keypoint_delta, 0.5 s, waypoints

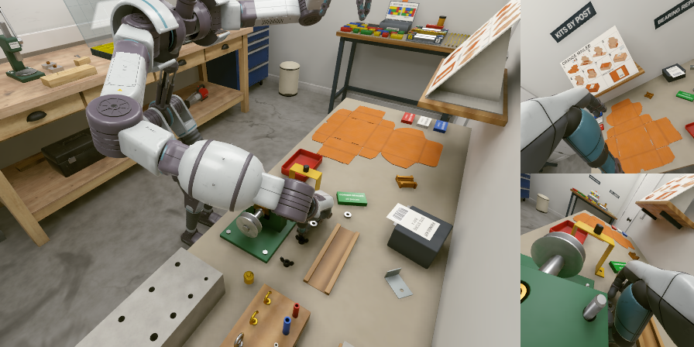R 160 654 572, 6 99 9, 75 -10 65, 16, tips 24 33 133, 26 84 136, 9 55 90. L 293 194 1154, 0 100 0, -91 0 42, 119, tips 22 14 152, 30 -130 154, 6 -130 154. Base. Camera 656, 0 63 78, 100 0 0

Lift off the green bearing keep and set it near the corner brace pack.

R500479500t500500500i500500500m500500502 L499500500501499500501499500 B500500500
